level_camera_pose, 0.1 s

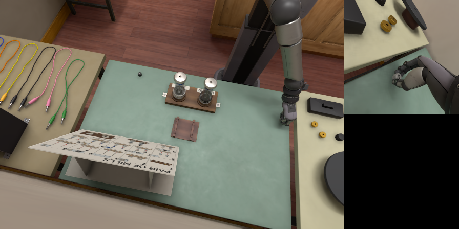R 535 876 370, 0 100 0, 14 0 -99, 12, tips 12 24 104, 20 48 106, 5 50 105, -8 31 51. Base. Camera 897, 1 91 41, 100 -2 0
R634719343500600500514500401012t500500500i500500500m500500500r500500500 B500500500

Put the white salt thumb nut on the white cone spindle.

R629709344500600500514500401000t501511497i499494498m500495498
